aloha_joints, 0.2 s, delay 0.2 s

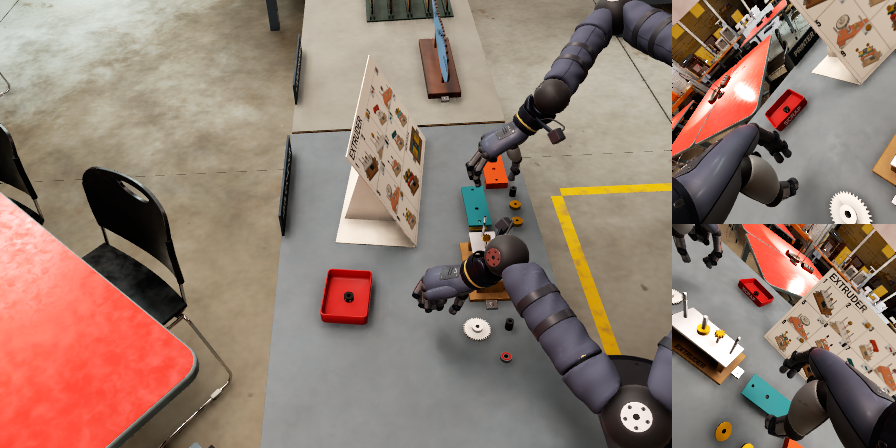R joints 85 57 -99 126 47 -60 62, 482 -162 973, 0 0 -100, 94 33 0, 63, tips 15 8 124, 24 86 125, 6 86 125, -10 41 66, -21 39 59. L joints 42 45 -50 112 34 -76 45, 550 196 935, 1 1 -100, -99 12 -1, 29, tips 15 -25 125, 24 -69 125, 6 -69 125, -10 -40 66, -21 -39 59. Torso joints 742. Base. Camera 488 973 1923, 23 -68 -70, -96 -25 -7
[0.736, 0.789, -0.872, 1.948, 0.600, -1.324, 0.784, 0.30, 0.015, -0.025, 0.125, 0.024, -0.069, 0.125, 0.006, -0.069, 0.125, -0.010, -0.040, 0.066, -0.021, -0.039, 0.059, 1.475, 0.998, -1.723, 2.199, 0.824, -1.043, 1.082, 0.66, 0.015, 0.008, 0.124, 0.024, 0.086, 0.125, 0.006, 0.086, 0.125, -0.010, 0.041, 0.066, -0.021, 0.039, 0.059, 0.742, 0.000, 0.000, 0.000]

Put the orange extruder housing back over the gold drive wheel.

[0.578, 1.054, -0.809, 2.259, 0.680, -1.251, 0.813, 0.30, 0.015, -0.025, 0.125, 0.024, -0.069, 0.125, 0.006, -0.069, 0.125, -0.010, -0.040, 0.065, -0.021, -0.039, 0.060, 1.413, 1.233, -1.780, 2.120, 0.826, -0.814, 0.893, 0.66, 0.015, 0.009, 0.124, 0.024, 0.086, 0.125, 0.006, 0.086, 0.125, -0.010, 0.040, 0.066, -0.021, 0.039, 0.060, 0.742, 0.000, 0.000, 0.000]
